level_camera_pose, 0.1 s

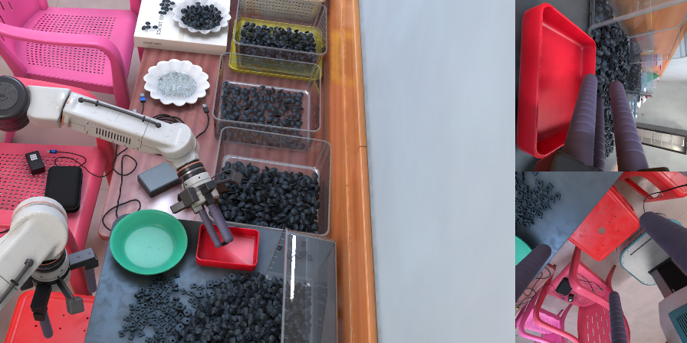R -244 1155 580, 0 100 0, -6 0 -100, 116. L 71 1266 807, 50 38 -78, 21 -93 -32, 20. Camera 1327, 9 78 62, 99 -12 0
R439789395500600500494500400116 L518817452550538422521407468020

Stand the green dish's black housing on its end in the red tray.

L519817449560540431526408470019
